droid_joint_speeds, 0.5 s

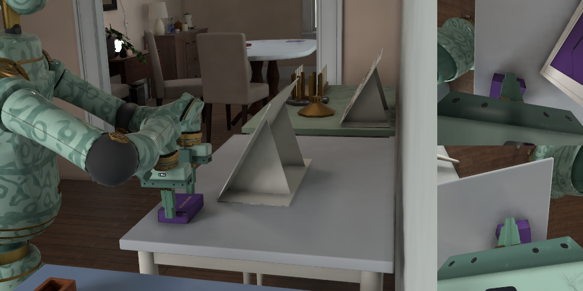R joints 74 44 -82 119 -145 102 157, 421 -150 36, 4 8 -100, -91 41 0, 0. L joints 64 7 -61 85 100 -127 -5, 487 -4 37, -4 -9 -99, 91 -41 0, 0. Torso joints 266. Base. Camera 340 -1429 530, 15 95 -26, 98 -17 -5

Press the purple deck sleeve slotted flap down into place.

[0.27, 0.18, 0.10, 0.25, 0.23, 0.21, -0.05, 0.46, 0.31, 0.27, -0.09, 0.38, 0.58, -0.20, 0.40, 0.46, 0.001, 0.000, 0.000, 0.000]
